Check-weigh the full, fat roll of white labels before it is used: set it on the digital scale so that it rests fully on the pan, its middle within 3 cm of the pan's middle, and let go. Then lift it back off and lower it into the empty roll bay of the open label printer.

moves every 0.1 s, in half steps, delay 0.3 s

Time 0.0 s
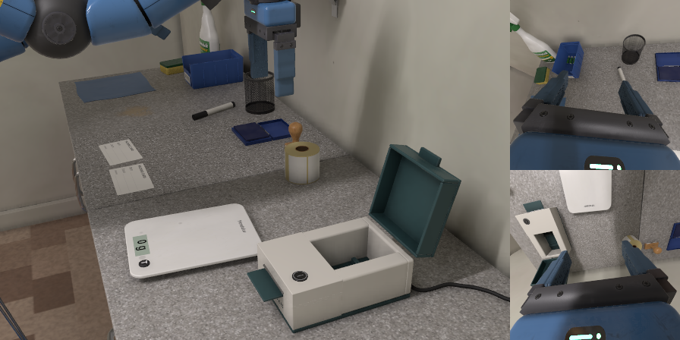C527 R504571465500600500464500593094e433536438 L437576613562561550535536413094e347569532

hold
R499500503502512499500 L500492500502500499500
R497502508505532496500 L501480502503500497500
R496506515510558493500 L501462502506500493500
R494506522516584491500 L501448502509500491500
R493504523518596492500 L501440502509500491500
R491504524524598494500 L500438500509500490500
R488502523527600497500 L500448500509500490500
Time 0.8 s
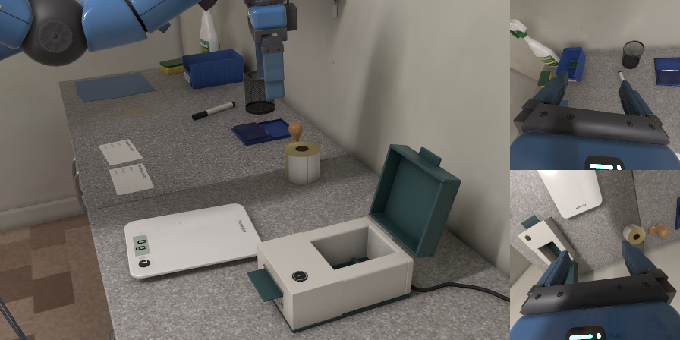C527 R504571468505600505497495600094e431538437 L437570613564557552536537415094e347569533

R486500524529598502500 L500464500506500493500
R486498524533598505500 L499478498503500497500
R486494522536598506500
R483492521537594510500
R480492520541592513500 L500500500
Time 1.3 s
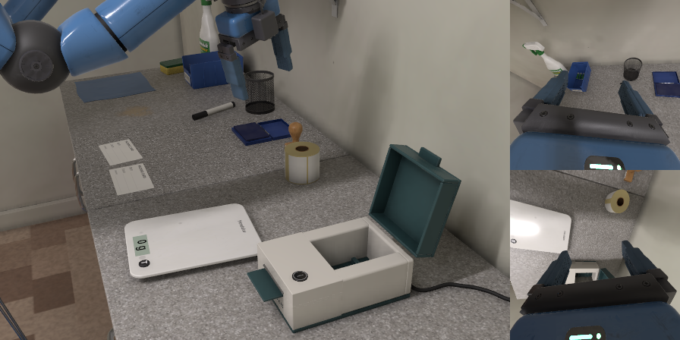C527 R501572475519597518578474557094e424547436 L437557613568548555539540417094e348569533

R478490519542592516500
R477486517546590519500
R479486516541576519500
R483490512531556515500
R490494507517534510500
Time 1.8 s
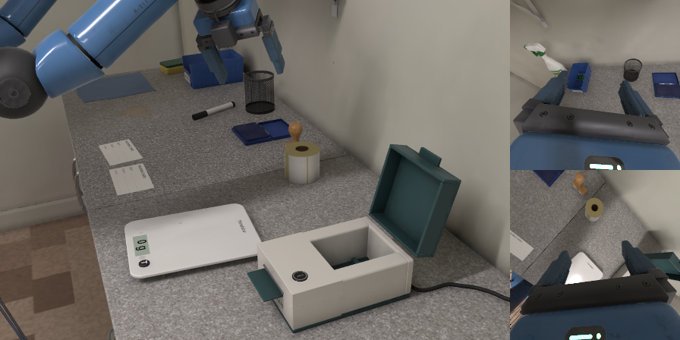C527 R496570480531590532591481464094e415555434 L437556613568548556539540417094e348569533

R496498502509512505500
R500500500503502501500
R502500499
hold
R500502500 L498502501
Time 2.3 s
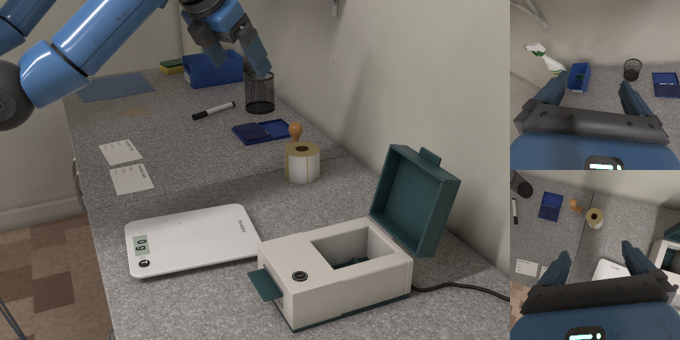C527 R493568482535586538573500431094e410559432 L437556613568548556539540417094e348569533

R498512501e500512500 L498512501e499514498
R497524499e500528500 L500526500e500528500
R499536498e500538500 L500536500e500538500
R502546499e499540498 L500544500e498542496
R501552502e497542499 L500550500e496542495
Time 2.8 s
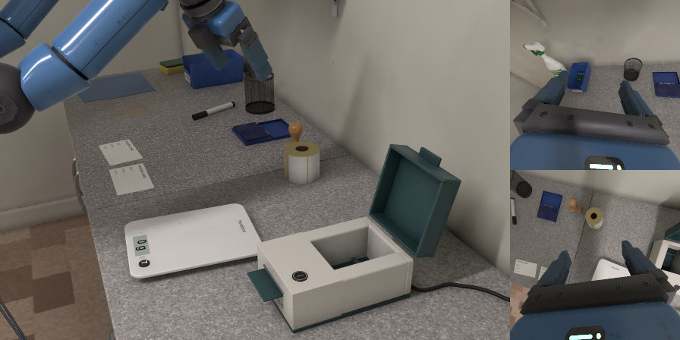C527 R493570482535586538573500431094e410560432 L437558613568548556539540417094e347570533

R500544500e497540499 L500546500e497542497
R499538498e500540500 L500538500e499540498
R499538498e500540500 L499536498e500540500
R500536500e501538502 L500534500e500540500
R500536500e501538502 L500536500e500540500
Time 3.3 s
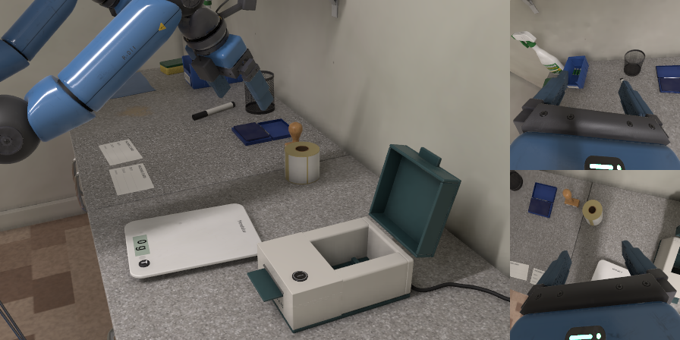C527 R493583482535586538573500431094e409571432 L437571613568548556539540417094e347581533

R500538500e500538500 L500538500e500540500
R498538501e500540500 L500538500e499540498
R498536501e501538502 L500536500e500540500
R500538500e500540500 L500538500e500540500
R500540500e500540500 L500540500e499540498
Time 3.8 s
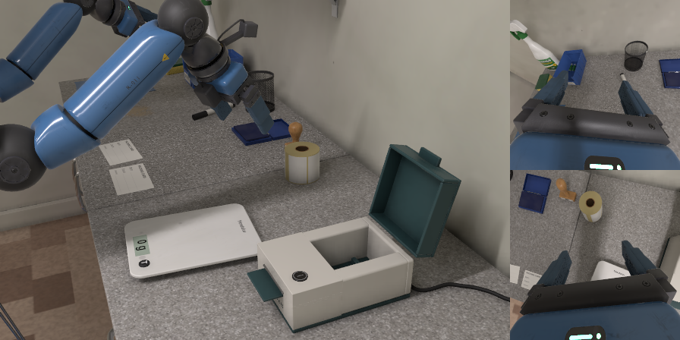C527 R493594482535586538573500431094e409583432 L437582613568548556539540417094e347592533

R500538500e500540500 L500538500e499540498
R500534500e503538501 L497534499e500540500
R500528500e505536502 L497528499e503538503
R499518498e505526502 L500518500e503528503
hold
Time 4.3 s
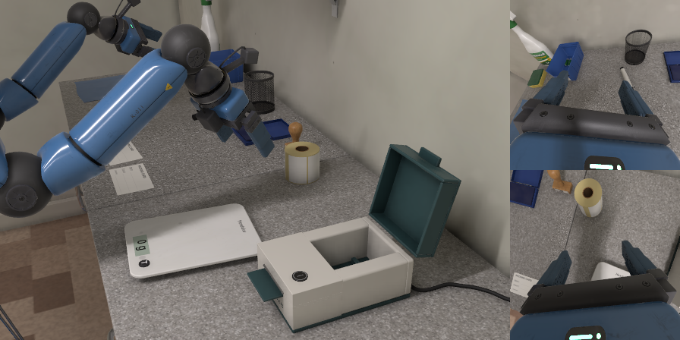C527 R493604482535586538573500431094e409594432 L437593613568548556539540417094e347603533

hold
hold
hold
hold
R509504511
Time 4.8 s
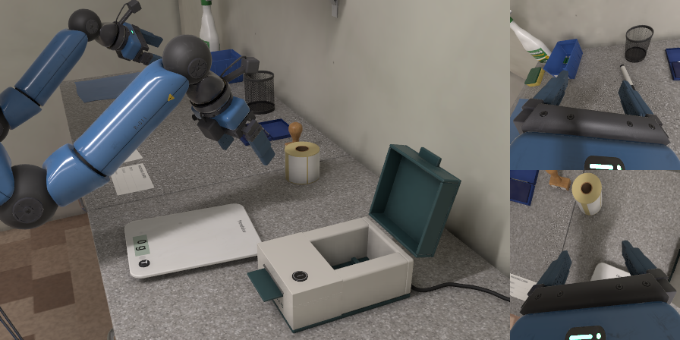C527 R493607482535586538573500431094e410599432 L437596613568548556539540417094e348609533

R519510522
R531516536500502500500
R544520550500504500500
R549524557500504500500
R549526557500504500500
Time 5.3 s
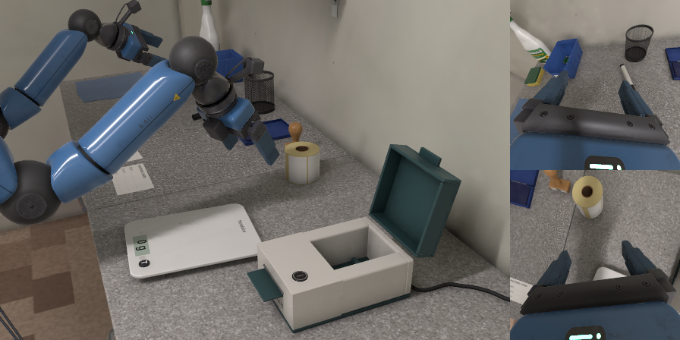C527 R496609486535586537573500431094e411598433 L437596613568548556539540417094e348609533

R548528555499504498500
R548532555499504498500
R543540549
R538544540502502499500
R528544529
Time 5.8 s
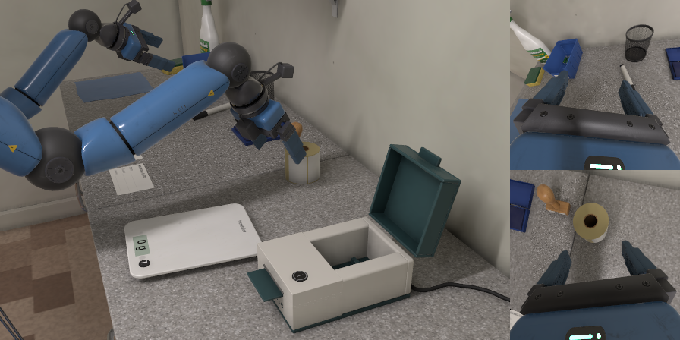C527 R510617501536586535570500429094e420588442 L437596613568548556539540417094e348609533

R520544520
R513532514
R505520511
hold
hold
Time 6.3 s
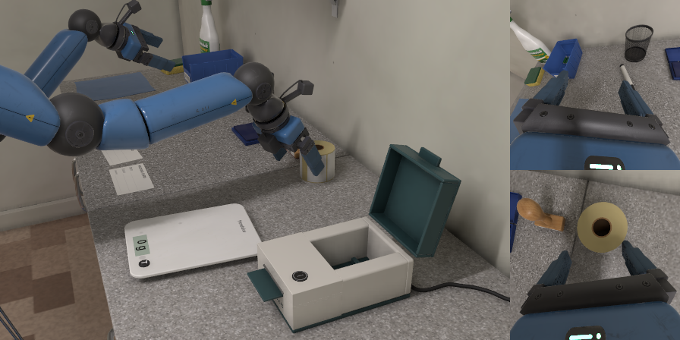C527 R519628509537586535569500428094e427577448 L437596613568548556539540417094e348609533

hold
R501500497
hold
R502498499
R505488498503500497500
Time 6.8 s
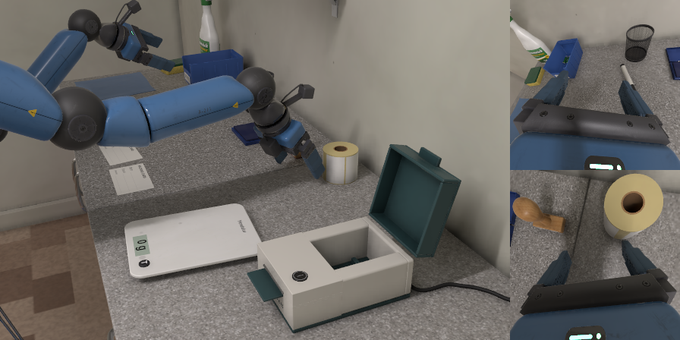C527 R519630511537586536569500428094e428575449 L437596614568548556539540417094e348609533

R511474491506502493500
R522454481512504488500
R535436476516506482500
R543434474518506481500
R543442479515506485500
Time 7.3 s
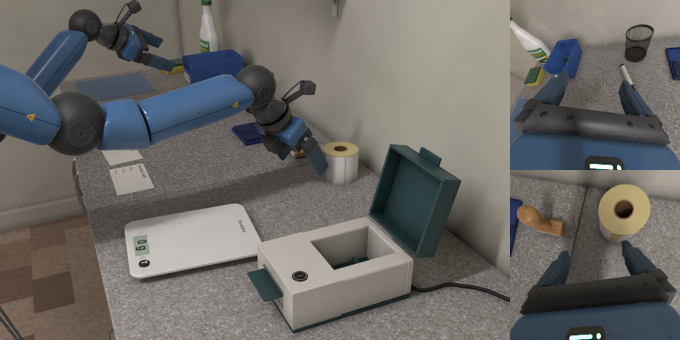C527 R521626509541583538568500427094e428577448 L437596614568548556539540417094e348609533

R536462488509504490500
R524480496504502494500
R511492500
hold
R500500500
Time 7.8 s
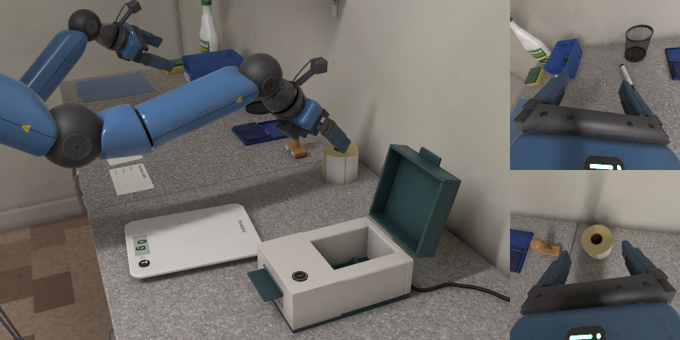C527 R532612504553571545565500424094e428579442 L437596613568548556539540417094e348609533

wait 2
R500510500e499512498 L500510500e499512498
R500526500e499528498 L500526500e499528498
R500540500e499540498 L500538500e499540498
R500540500e499544498 L500540500e500542500
R500532500e499536498 L500532500e500536500
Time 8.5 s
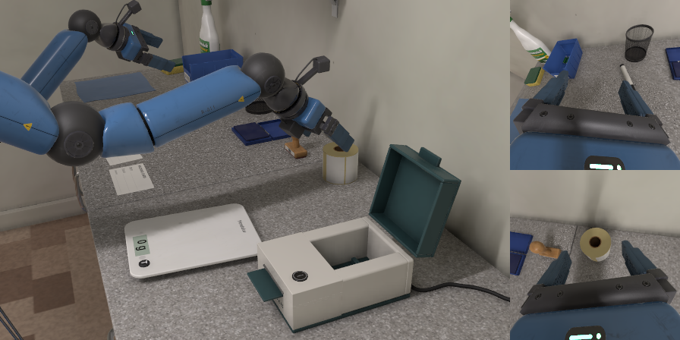C527 R532612504554571545565500424094e429579443 L437597613568548556539540417094e348610533

R500516500e500520500 L500516500e500520500
hold
hold
hold
hold
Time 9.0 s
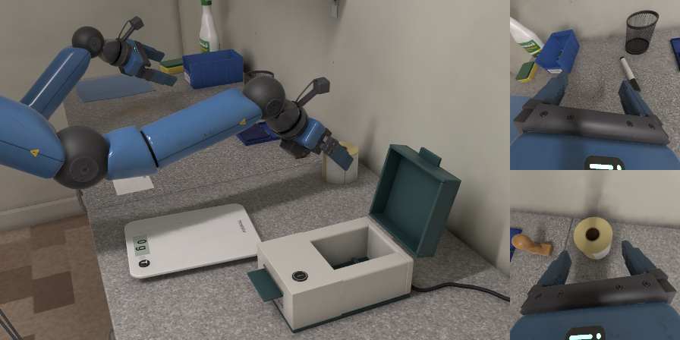C527 R533622504554571545565500424094e429589443 L437606613568548556539540417094e348619533

R507512506502504499500
R515524515502506499500
R522532521500506500500
R528534523500506500500
R521526519
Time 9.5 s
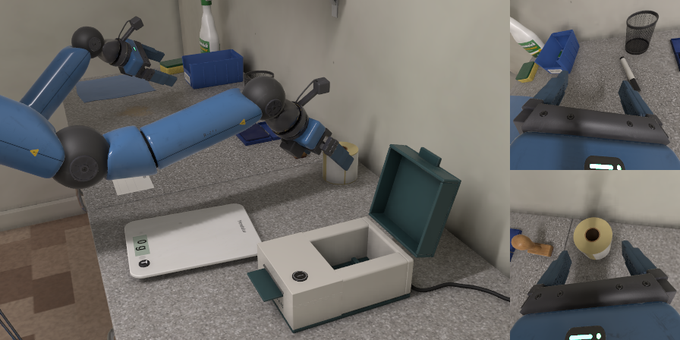C527 R533622504555571545564500423094e429588443 L437606613568548556539540417094e348619533

R513516510
hold
R500500500
hold
hold
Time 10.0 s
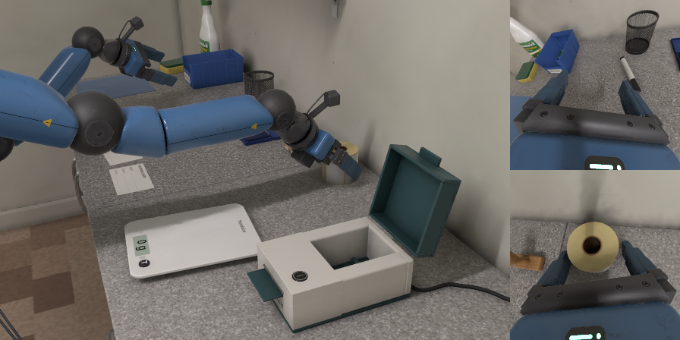C527 R539630509556571543561500421094e436576448 L437606614568548556539540417094e348619533

R500500500500500500466
hold
hold
hold
hold
hold
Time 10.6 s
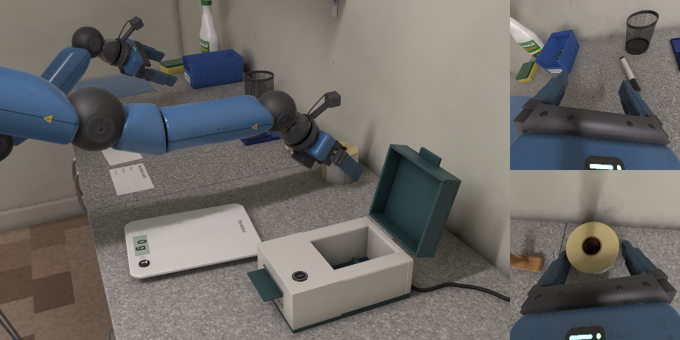C527 R539630509556570543561500421094e436575448 L437606613568548556539540417094e348619533

R499498498
R497486499
R496468495
R486446489
R473436475 L497498499
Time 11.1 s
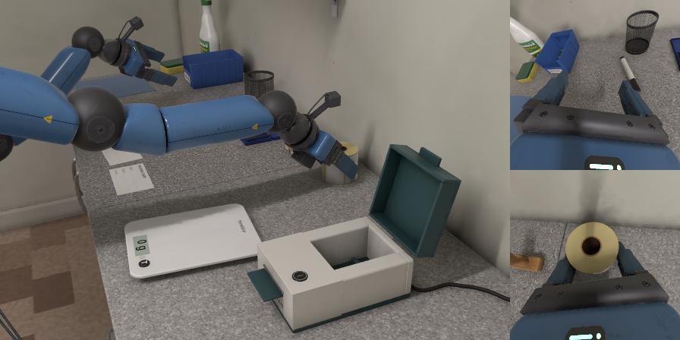C527 R539630509556571543561500421072e436575448 L437606613568548556539540417094e348619533

R457444462
R443460451
R433478442499498498500
R429490438
R428498436500500500500
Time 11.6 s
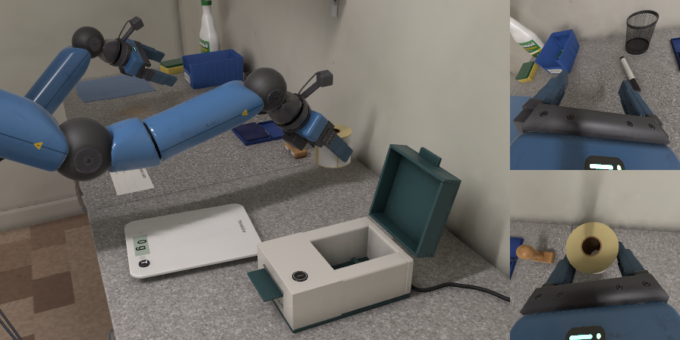C527 R533617504556571543561500420072e429588443 L437606613568548556539540417094e348619533

R426498437
R426500437500502500500
R425500435
R425500435503502501500
R428500436503504501500
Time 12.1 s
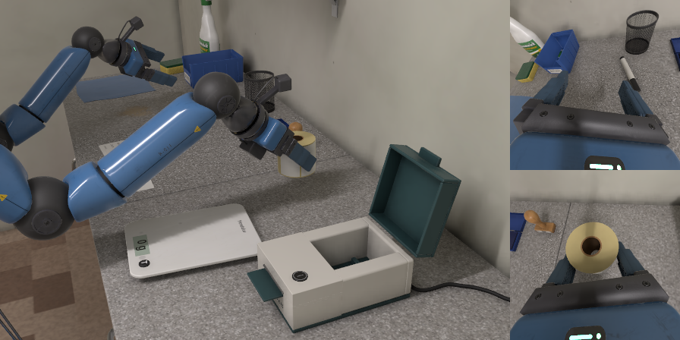C527 R513614487557570543561499421072e413607433 L437606613568548556539540417094e348619533

R427500434
R426500437501502502500
R428504436
R429508438498502501500
R437516447
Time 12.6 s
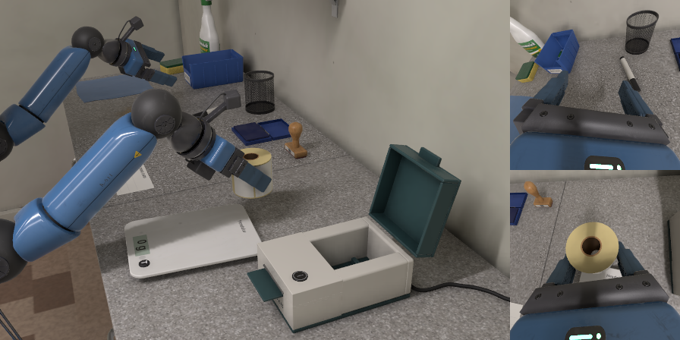C527 R492614469558570542558500419072e396618422 L437606613568548556539540417094e348619533

R450526456
R468526473
R485522485
R496512495
R499504498
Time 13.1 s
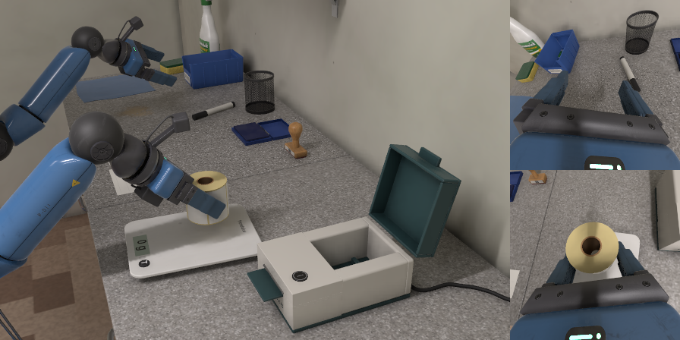C527 R474618454558570541557500418072e378624414 L437606613568548556539540417094e348619533

hold
hold
R498504501
R498510501
R500514500501500497500
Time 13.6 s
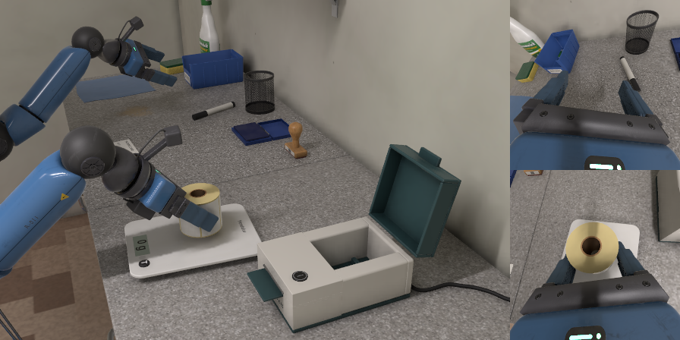C527 R472621452558571541557500418072e373624413 L437606613568548556539540417094e348619533

R500518500
R500514500
R500508500500500500522
hold
hold
